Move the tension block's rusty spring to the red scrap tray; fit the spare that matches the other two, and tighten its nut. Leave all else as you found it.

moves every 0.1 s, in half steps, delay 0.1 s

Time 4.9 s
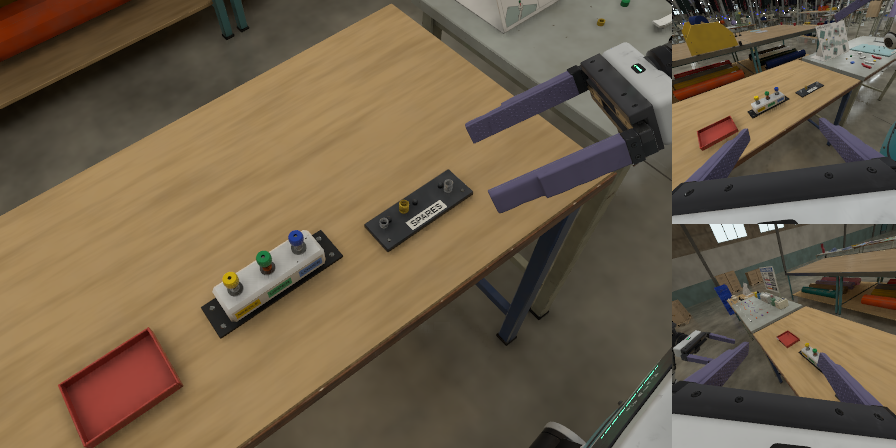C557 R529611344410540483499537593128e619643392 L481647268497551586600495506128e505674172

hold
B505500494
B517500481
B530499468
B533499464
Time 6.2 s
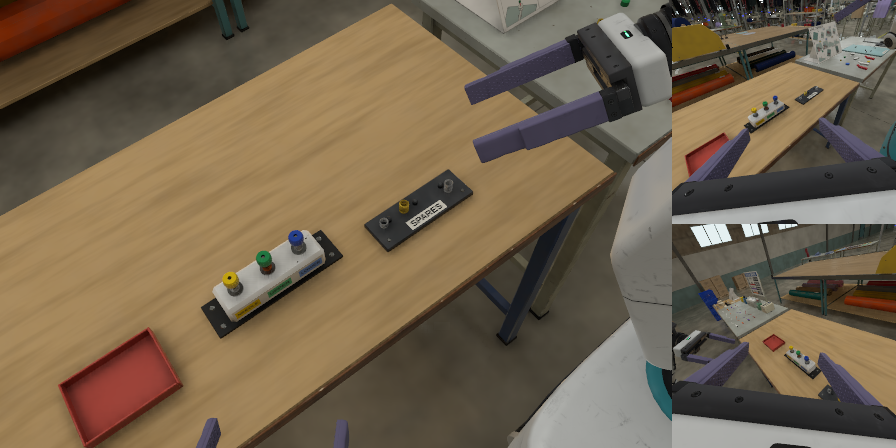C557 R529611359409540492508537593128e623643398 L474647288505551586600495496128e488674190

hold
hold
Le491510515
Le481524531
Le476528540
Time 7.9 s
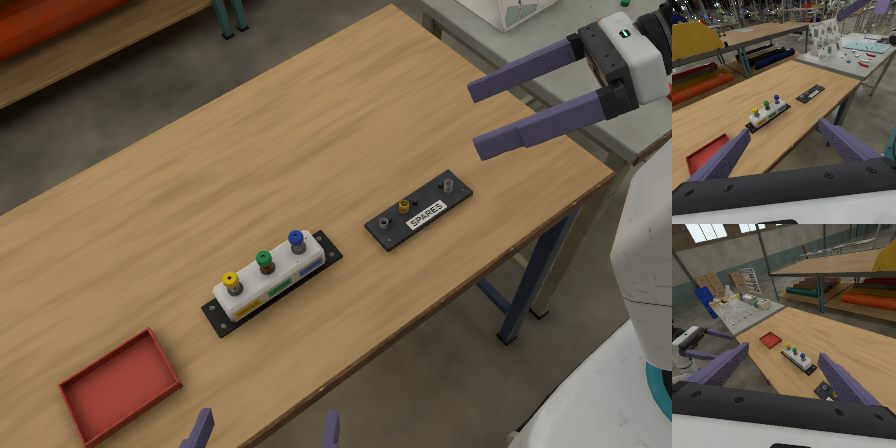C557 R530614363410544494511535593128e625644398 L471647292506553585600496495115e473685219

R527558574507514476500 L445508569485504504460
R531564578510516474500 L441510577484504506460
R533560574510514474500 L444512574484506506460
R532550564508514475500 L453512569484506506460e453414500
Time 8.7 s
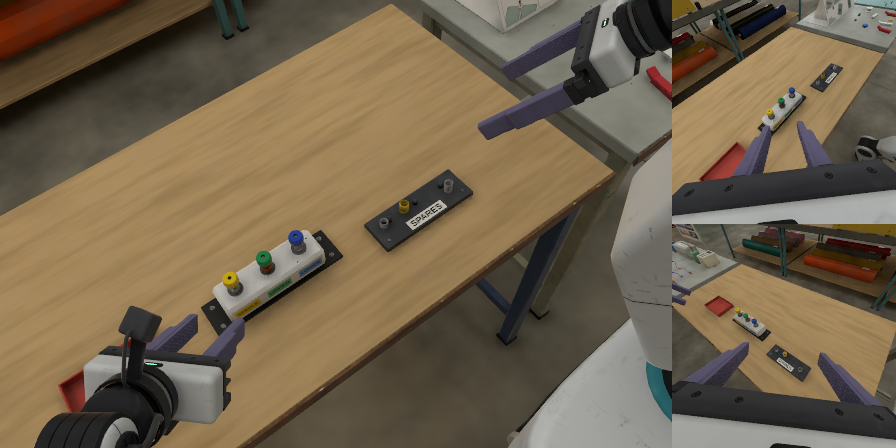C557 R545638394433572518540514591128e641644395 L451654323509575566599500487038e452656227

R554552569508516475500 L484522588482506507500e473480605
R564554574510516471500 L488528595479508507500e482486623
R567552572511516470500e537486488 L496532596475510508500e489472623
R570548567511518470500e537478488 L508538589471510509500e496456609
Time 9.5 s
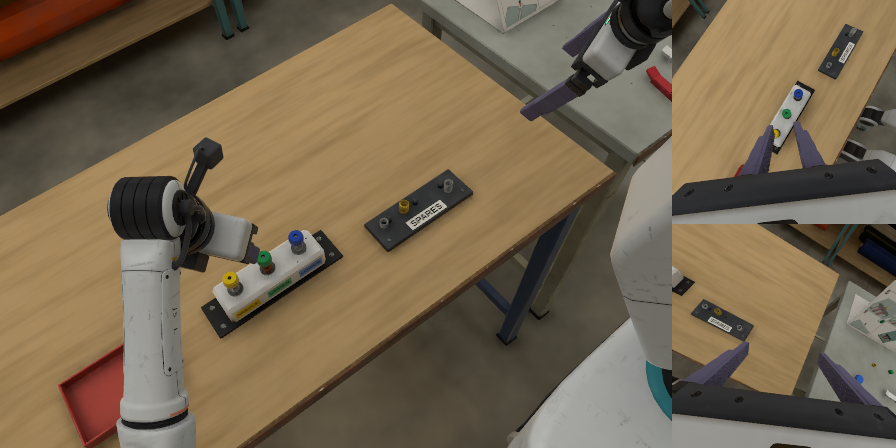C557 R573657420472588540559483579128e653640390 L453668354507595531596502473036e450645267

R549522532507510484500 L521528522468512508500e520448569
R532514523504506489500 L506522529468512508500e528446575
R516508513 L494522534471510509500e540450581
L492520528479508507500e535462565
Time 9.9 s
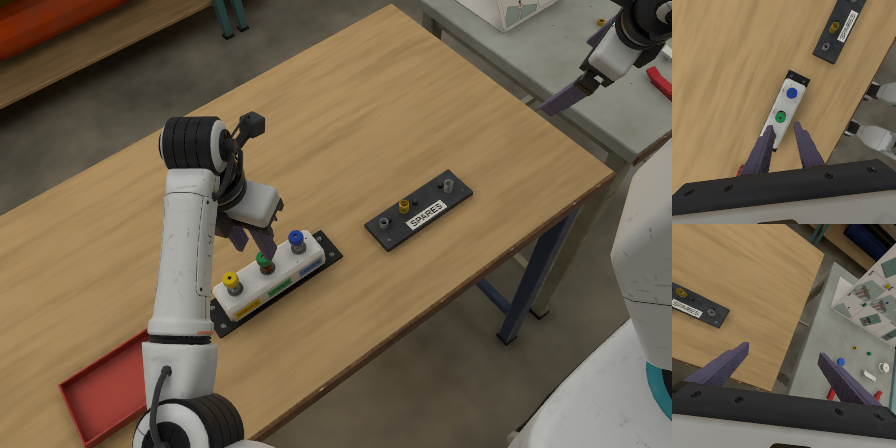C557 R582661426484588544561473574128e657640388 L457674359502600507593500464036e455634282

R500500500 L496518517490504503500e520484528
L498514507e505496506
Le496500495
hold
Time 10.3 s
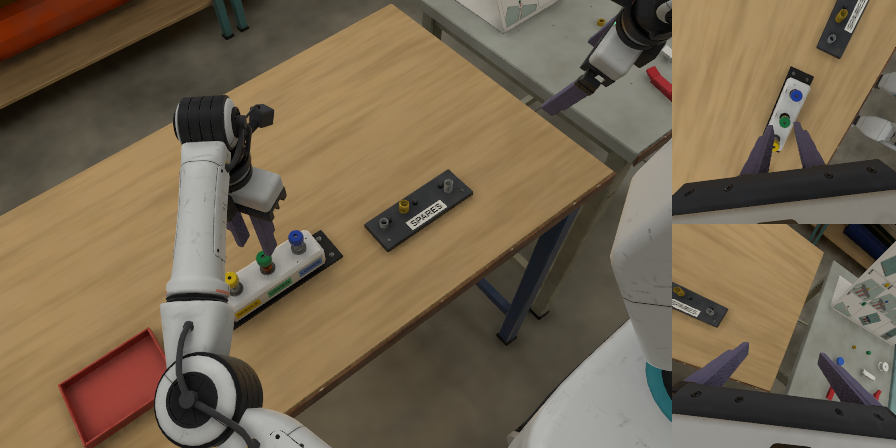C557 R582661426485588544561473574128e657640388 L456678362500600499592499461036e460629291

hold
L502518499
L502538499
R500500500 L502550499
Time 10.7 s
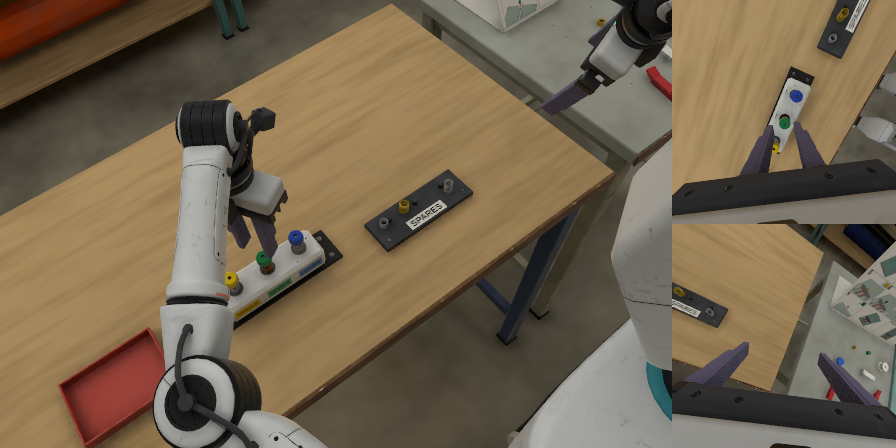C557 R582661426484588544561473574128e657640388 L456680362500600499592500461036e460630290

L500548500
L500536500
L500522500
L500510500
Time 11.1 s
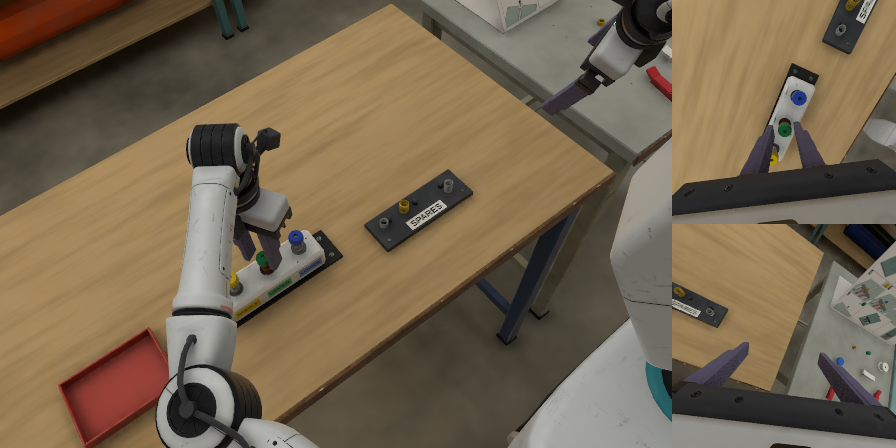C557 R582661426484588544561473574128e657640388 L456689362500600499592499461036e459635289

hold
hold
L500500500501500502464
hold
L500500500500500500500
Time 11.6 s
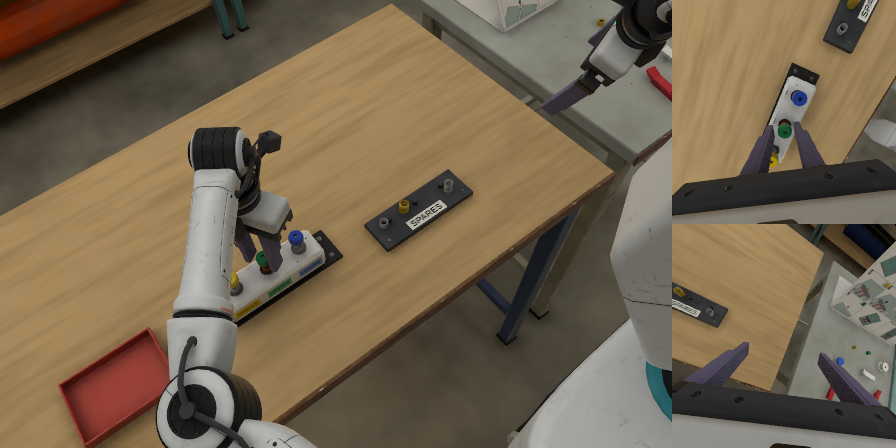C557 R582661426484588544561473574128e657640388 L456690362500600500592500461036e459635288

hold
hold
hold
L498498501500476500500
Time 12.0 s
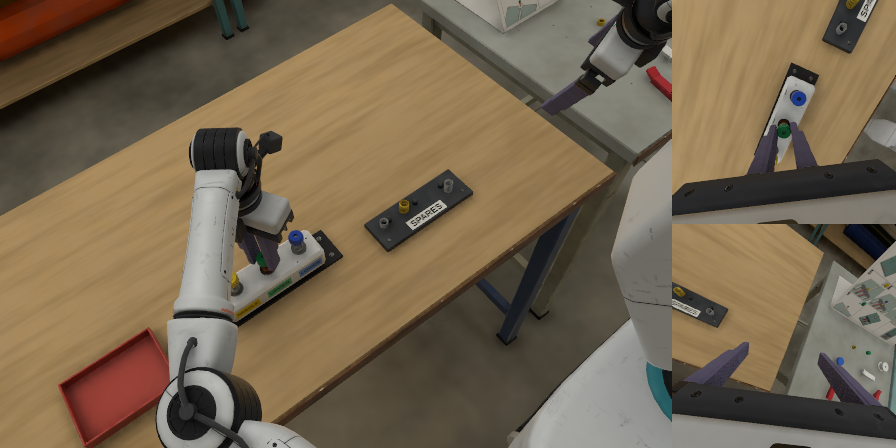C557 R583661426484588544561473574128e657640388 L456690362500600499592500461024e459635288

L498498501500432500500
L498498501501402502500
L498496501501392502500
L497496503500392500500
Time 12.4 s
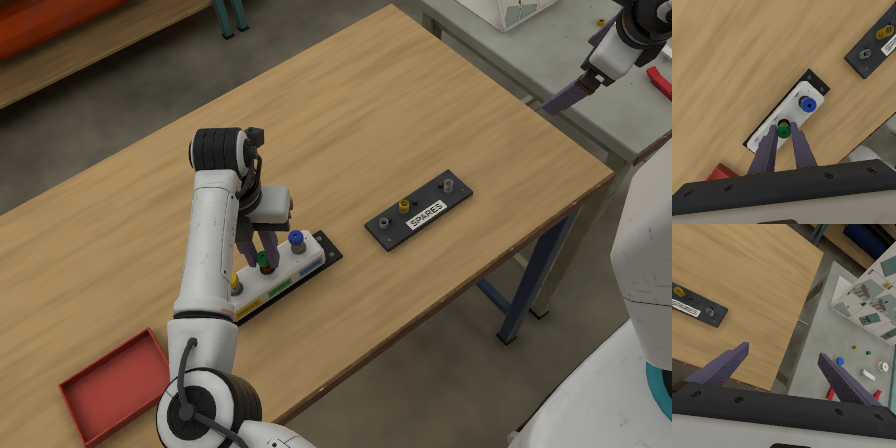C557 R582661426484588544561473574128e657640388 L456690362500600500600500503024e459636288

L497496503500392500500
L497494503501392502500
L497494503501392502500
L497494503501392502500
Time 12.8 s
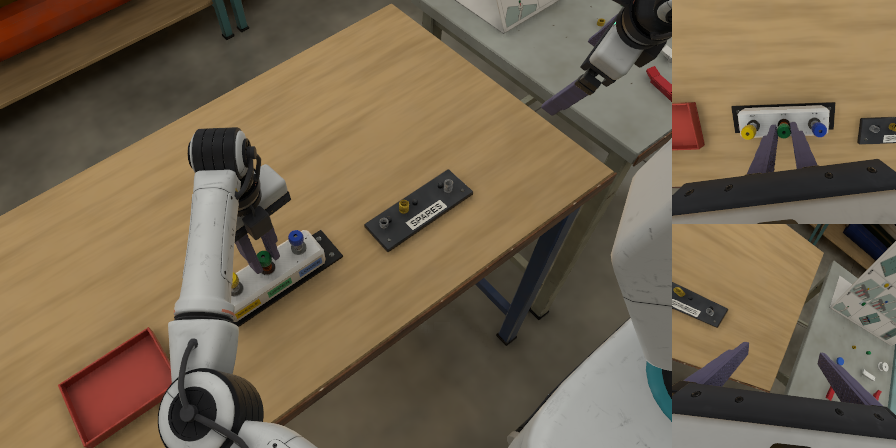C557 R582661426484588544561473574128e657640388 L456690362501600500567500574024e459637288

L497494503500392503500
L497494503500392503500
L497494503501392502500
L497494503500392500500
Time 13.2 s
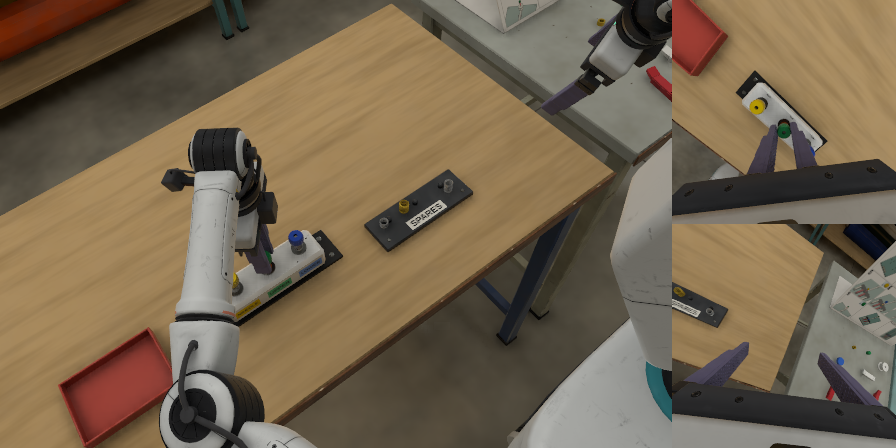C557 R582661426484588544561473574128e657640388 L456690362501600500492500600024e459638289

L497494503500392500500
L497494503498392501500
L498496501498392501500
L498496501501416502500
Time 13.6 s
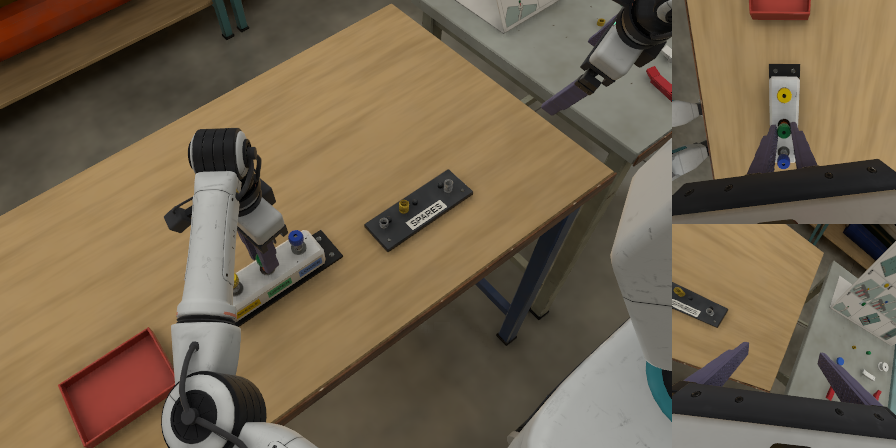C557 R582661426484588544561473574128e657640388 L456690362500600500417500555024e459639289

L498496501501460502500
hold
hold
L498496501500500500514
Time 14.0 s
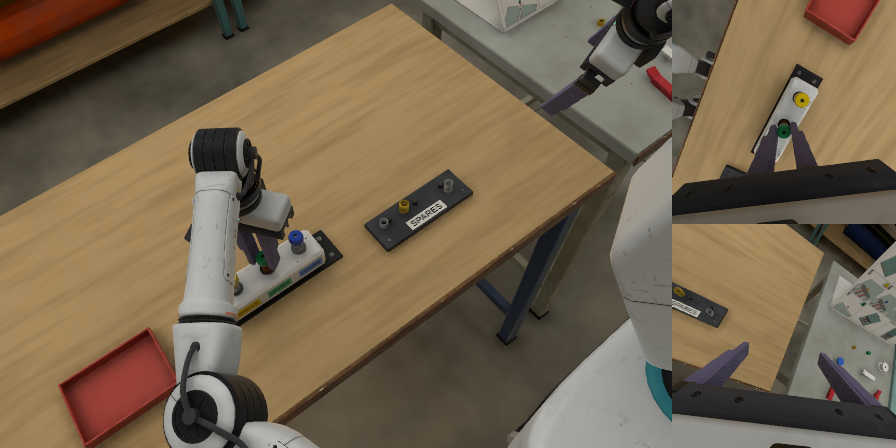C557 R582661426484588544561473574128e657640388 L456690362500600500405500530024e459639289

L498496501500500500509
hold
L498496501
L500500500
hold
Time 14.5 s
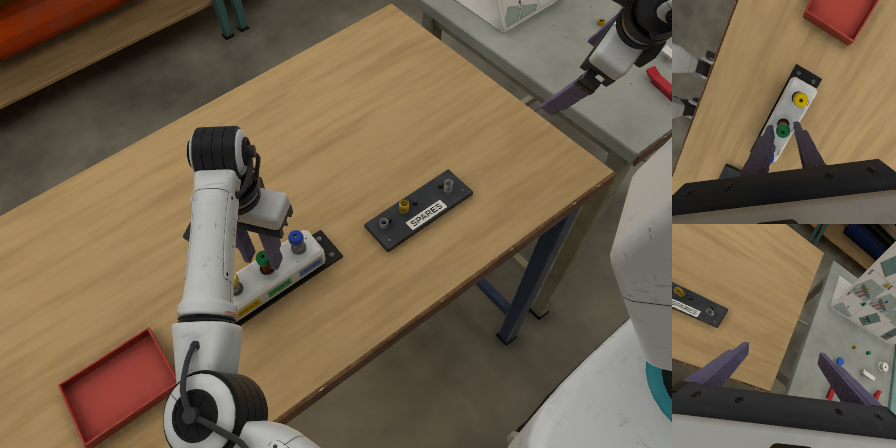C557 R582661426484588544561473574128e657640388 L456689362500600500405500530033e459639289

L500500500500508500500
L500500500500546500500
L500500500500586500500
L500502500500604500500
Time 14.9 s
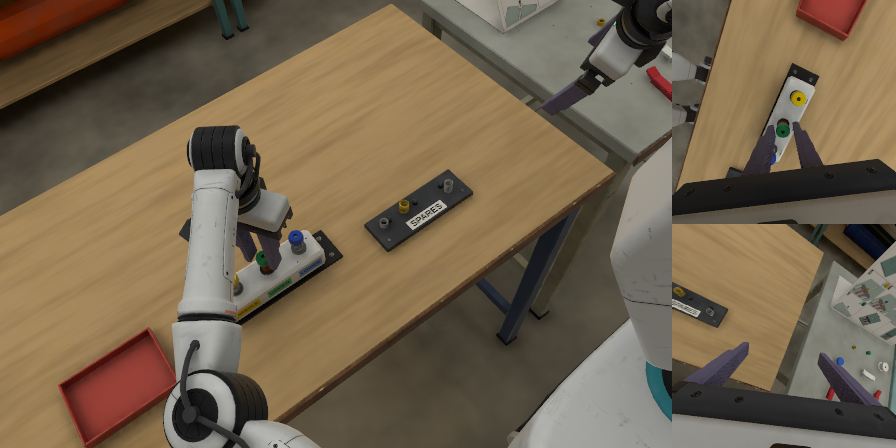C557 R582661426484588544561473574128e657640388 L456689362500600500410500543033e459639289

L502502499500608500500
L500500500501608502500
L500500500501608502500
L500500500500608500500
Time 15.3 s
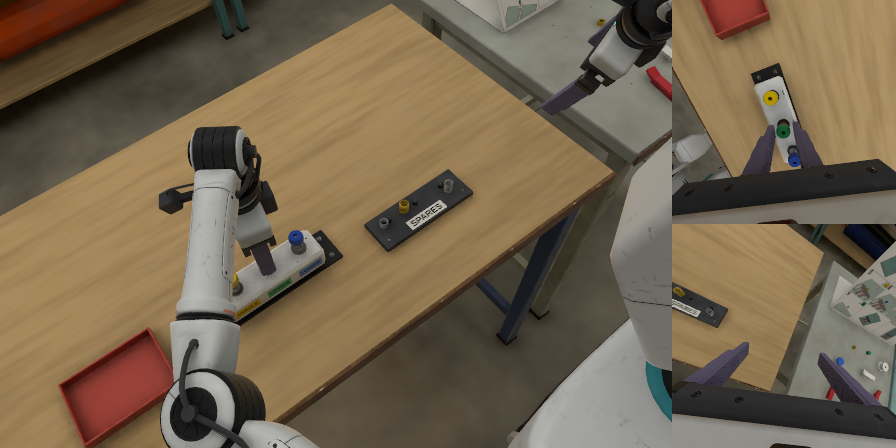C557 R582661426484588544561473574128e657640388 L456690362500600500468500595033e459637289

L500500500500608500500
L500500500500610500500
L500500500500610500500
L500500500500608500500
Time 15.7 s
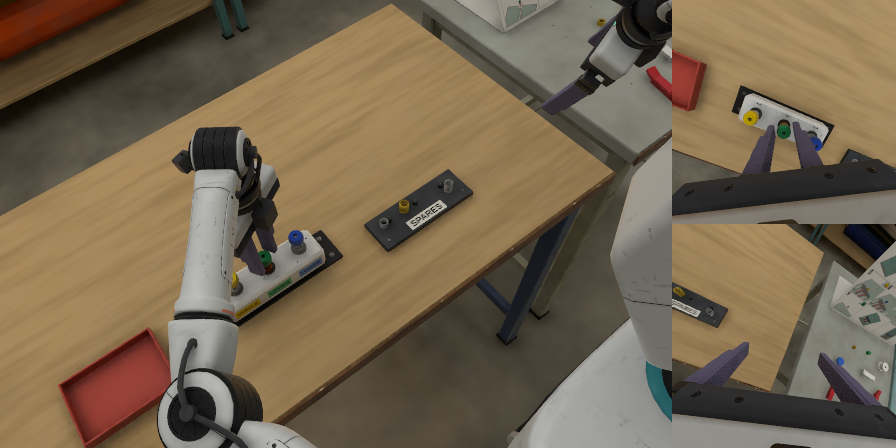C557 R582661426484588544561473574128e657640388 L456690362500600500547500588033e459636288

L500500500500608500500
L500500500500608500500
L500500500500608500500
L500500500500608500500
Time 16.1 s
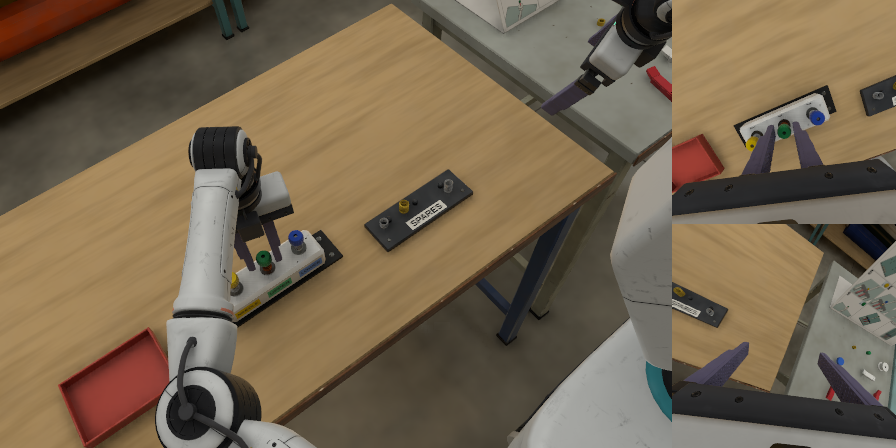C557 R582661426484588544561473574128e657640388 L456690362500600500597500526033e459635288

L500500500500608500500
L500500500500608500500
L500500500500610500500
L500500500500610500500
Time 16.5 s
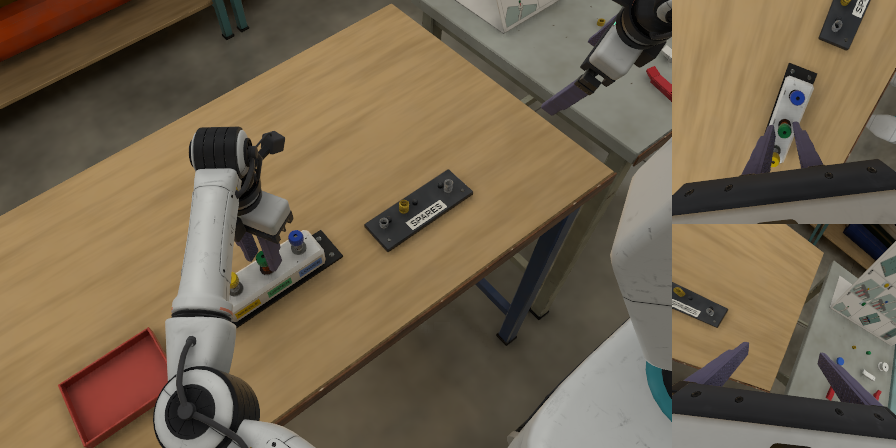C557 R582661426484588544561473574128e657640388 L456690362500600500585500447033e459634288

L500500500500608500500
L500500500500608500500
L500500500500608500500
L502500499498608501500
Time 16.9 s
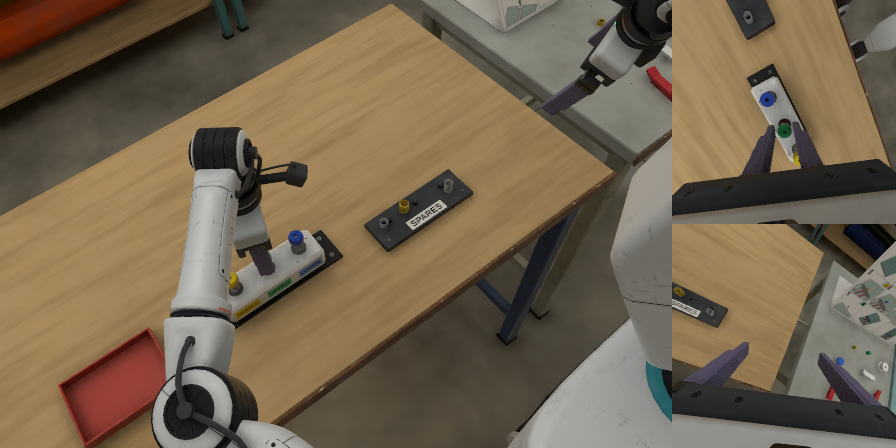C557 R582661426484588544561473574128e657640388 L456690362500600500520500402033e458634288

L502500499498608501500
L500500500500608500500
L498500501500608500500
L500500500500610500500
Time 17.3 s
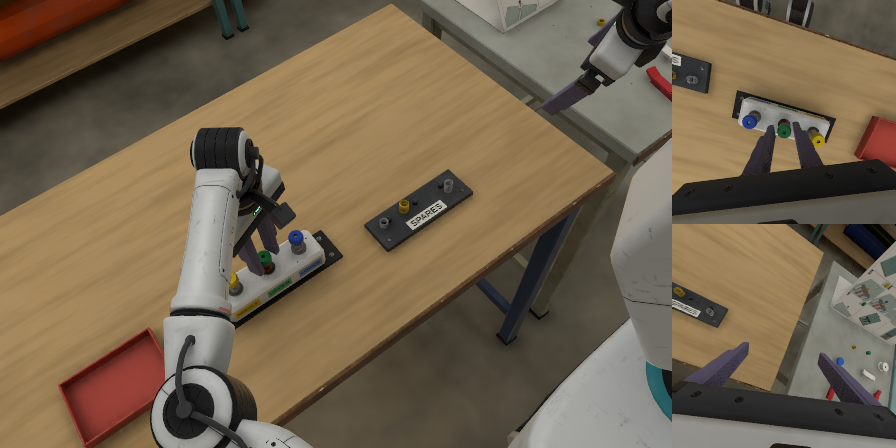C557 R582661426484588544561473574128e657640388 L456690362500600500442500418033e458633288

L500500500500602500500
L500500500500562500500
L500500500500522500500
hold
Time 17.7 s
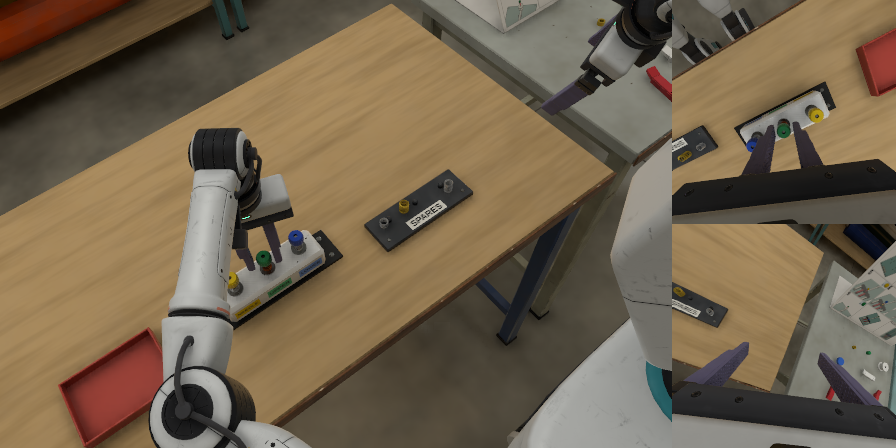C557 R582661426484588544561473574128e657640388 L456690362500600501404500473033e458633287

hold
L500500500498500501467
hold
hold
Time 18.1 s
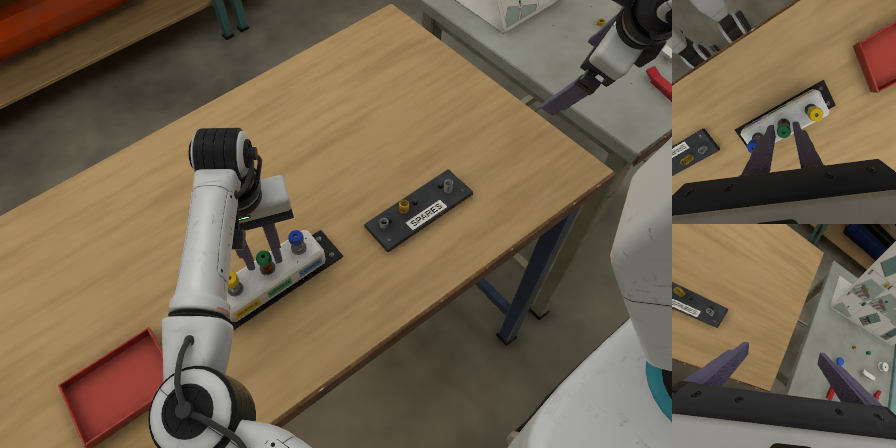C557 R582661426484588544561473574128e657640388 L456690362500600500403500475033e458632288

hold
hold
hold
L500500500502492499500
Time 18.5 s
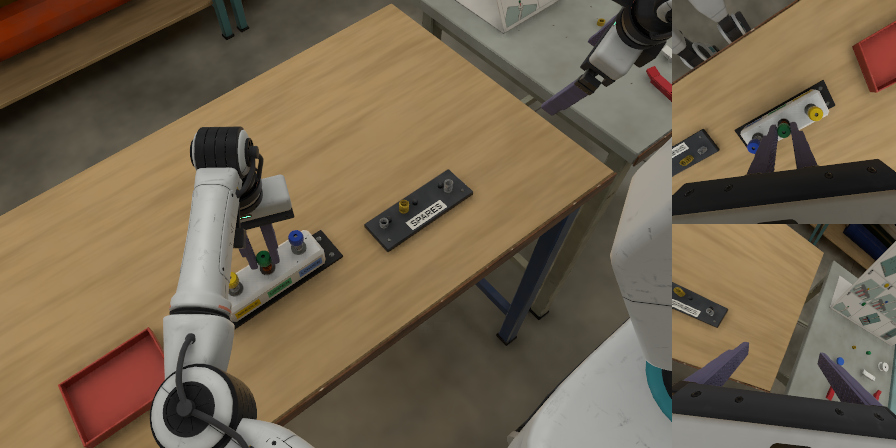C557 R582661426484588544561473574128e657640388 L456690362499600500403499475024e458632288

L500500500502454499500
L500500500500414500500
L500500500500396500500
L500498500500392500500
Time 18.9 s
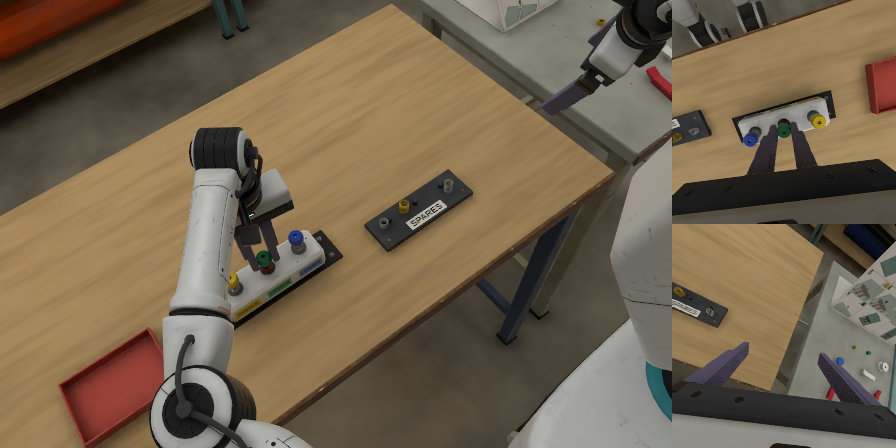C557 R582661426484588544561473574128e657640388 L456690362500600500417500444024e458633288

L500498500500392500500
L500498500500392500500
L500498500500392500500
L500498500500392500500e500508503
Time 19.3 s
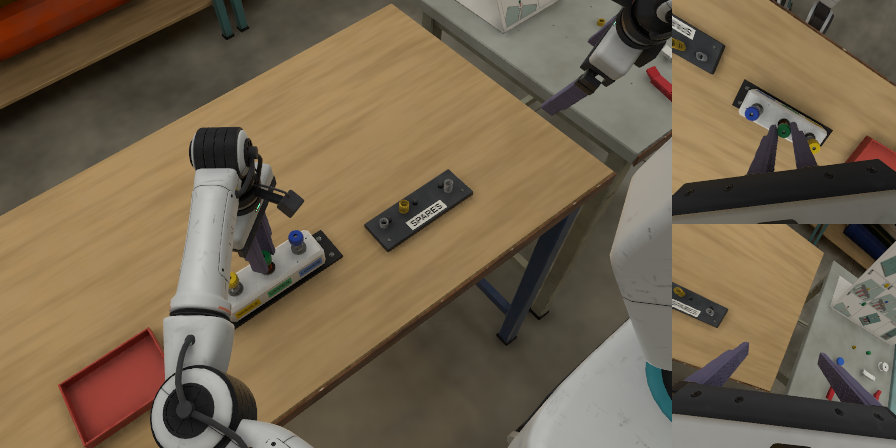C557 R582661426484588544561473574128e657640388 L456690362500600500483500401024e458633288

L500498500500392500500
L501498502500390500500
L501498502500390500500
L501498502500392500500
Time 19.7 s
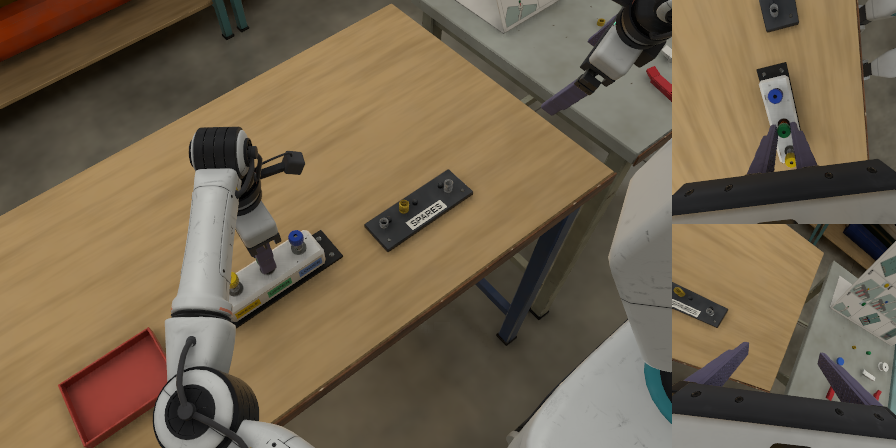C557 R582661426484588544561473574128e657641388 L456690362500600500561500420024e459634288

L500498503500392500500
L500498503500392500500
L500498503500392500500
L500498503500392500500
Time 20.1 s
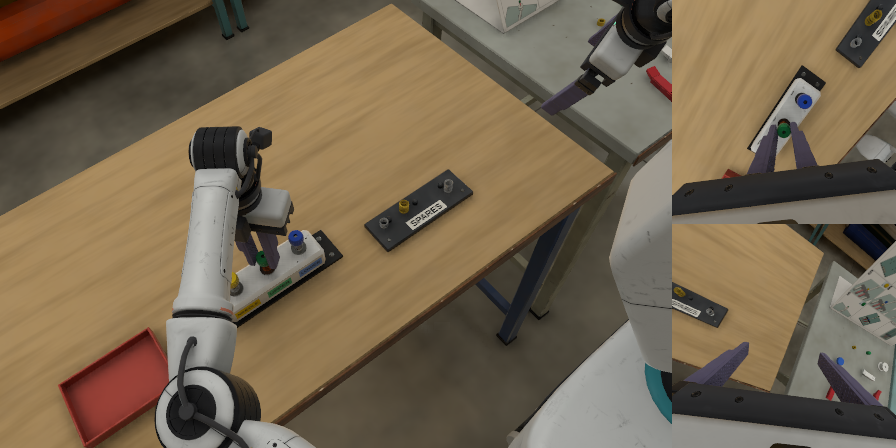C557 R582661426484588544561473574128e657641388 L456690362500600499599500489024e459635288

L500498503500392500500
L500498503501392502500
L498498501501392502500
L498498501501392502500
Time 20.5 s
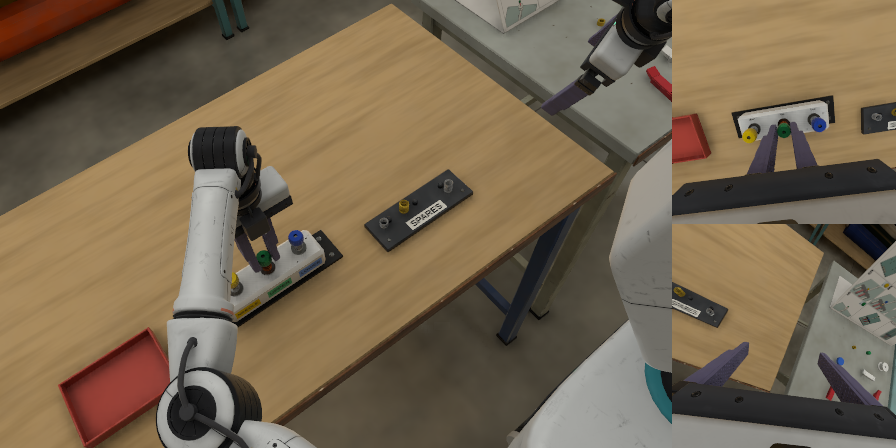C557 R582661426484588544561473574128e657641388 L456690362500600500576500565024e459636288

L498498501501390502500
L498498501500390500500e503510503
L498498501500392500500
L498498501500392500500
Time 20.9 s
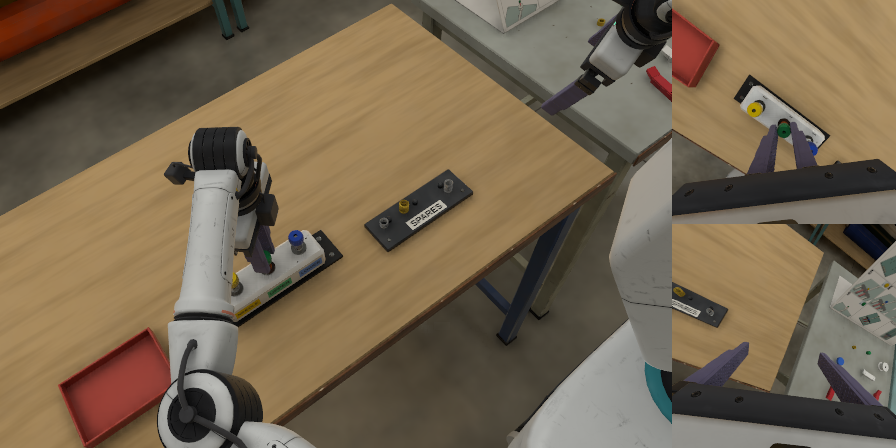C557 R582661426484588544561473574128e657640388 L456690362501600500505500600024e459637288

L498498501500392500500
L498498501498392501500
L498498501498392501500
L498498501500398500500
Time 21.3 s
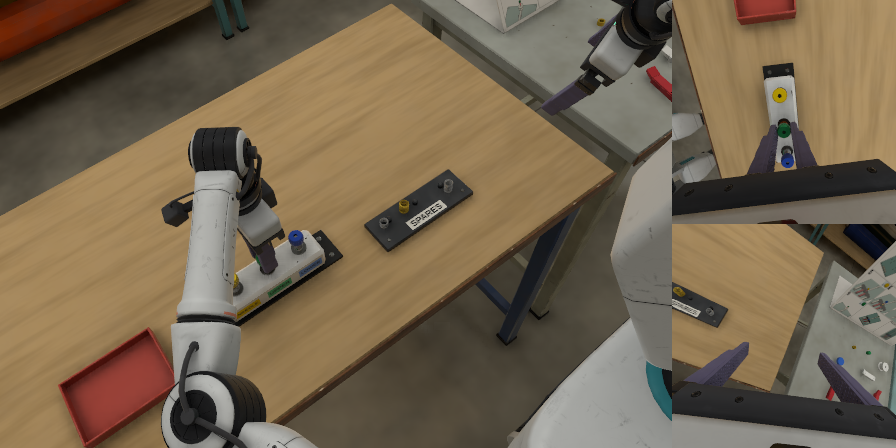C557 R582661426484588544561473574128e657640388 L456690362500600500431500572024e459638289

L497498500500436500500
hold
L500498500500496500500
hold
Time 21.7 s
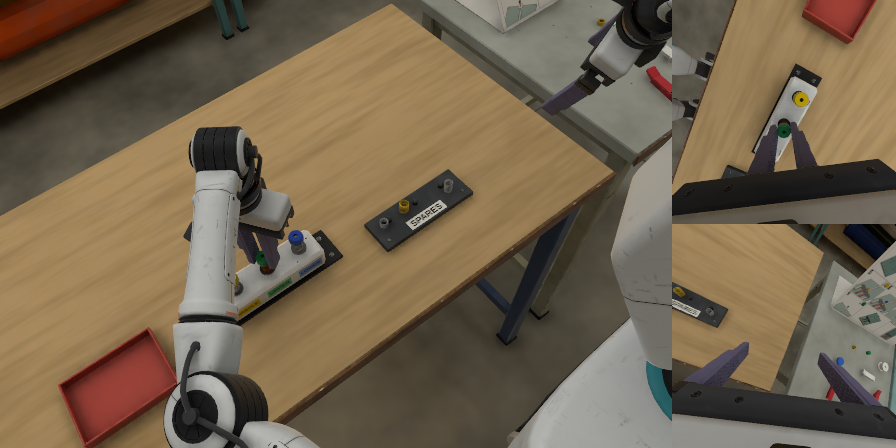C557 R582661426484588544561473574128e657640388 L456690362500600500405500531024e459639289

hold
L500498500500502500514
L500498500500502500509
hold
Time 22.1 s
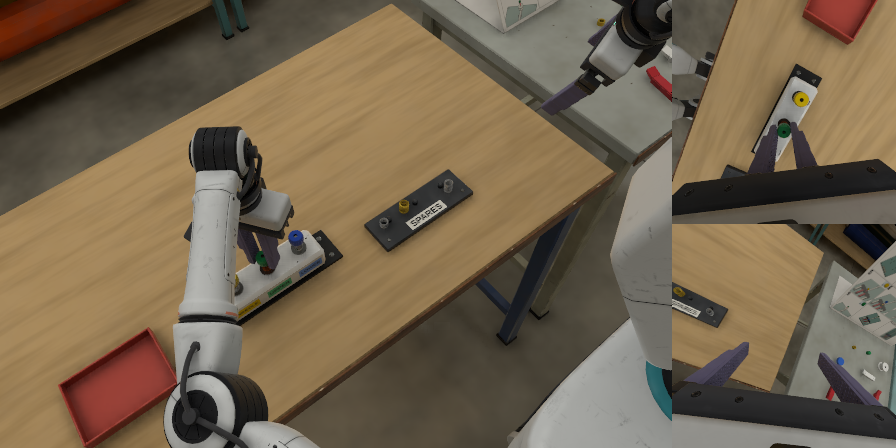C557 R582661426484588544561473574128e657640388 L456690362500600500405500531024e459639289

hold
hold
hold
L500500500500508500500
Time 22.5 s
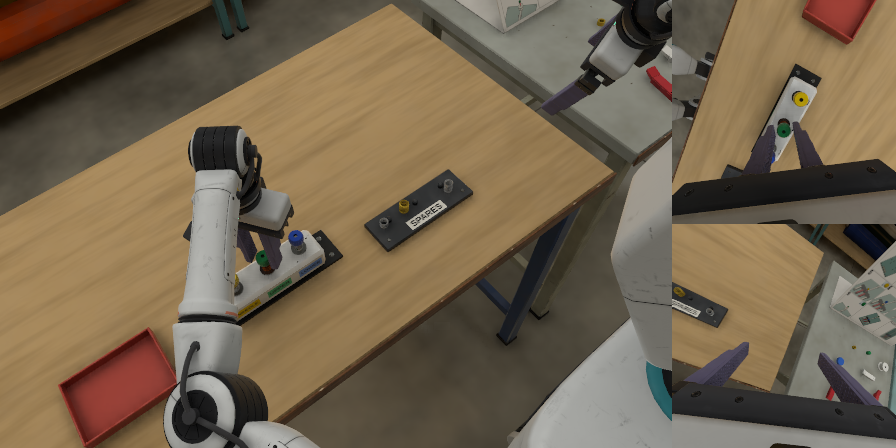C557 R582661426484588544561473574128e657640388 L456689362500600500405500531033e459639289

L500500500500544500500
L500500500500584500500
L500500500500604500500
L500502500500608500500
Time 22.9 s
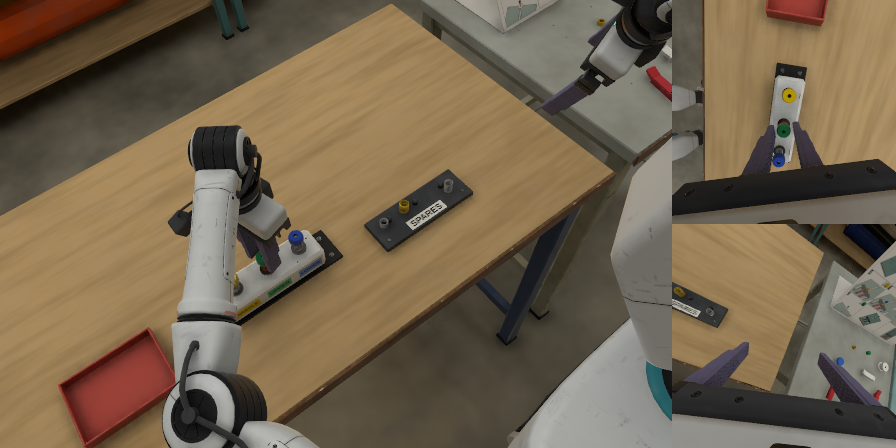C557 R582661426484588544561473574128e657640388 L456689362500600500426500568033e459638289

L500502500500610500500
L500500500500610500500
L500500500500608500500
L500500500500608500500
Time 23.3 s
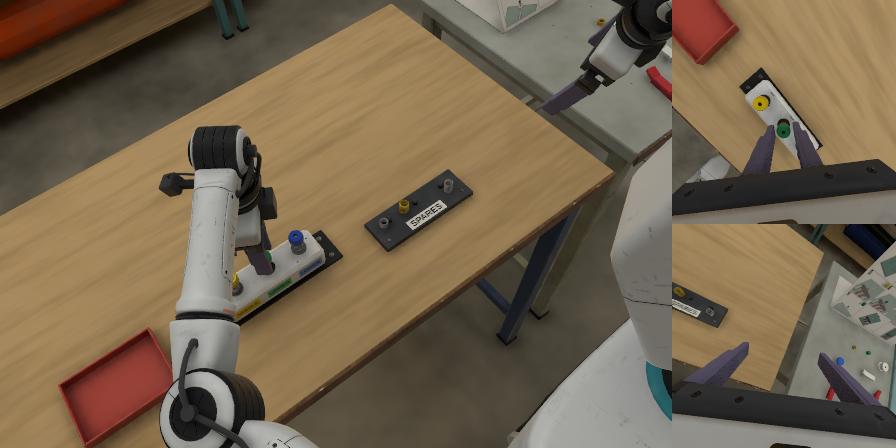C557 R582661426484588544561473574128e657640388 L456689362500600500500500600033e459637289

L500500500500608500500
L500500500500608500500
L500500500502608499500
L500500500502608499500
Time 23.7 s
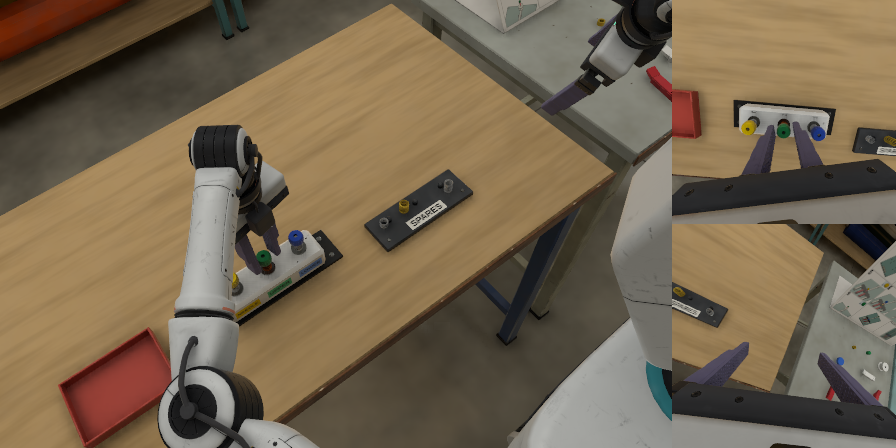C557 R582661426484588544561473574128e657640388 L456689362500600499572500569033e459636289

L500500500500608500500
L500500500500610500500
L500500500500610500500
L499500498500608500500
